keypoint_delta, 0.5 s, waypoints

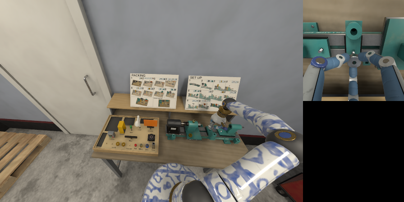R 478 681 453, 0 100 1, -83 -1 56, 22, tips 0 -17 145, 17 9 145, -18 10 146. Base. Head 4 42. Camera 812, 0 67 74, 100 0 0

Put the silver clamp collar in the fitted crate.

R463462447490499509512500488t499509496i484495493m517491491 B500500500 E499500
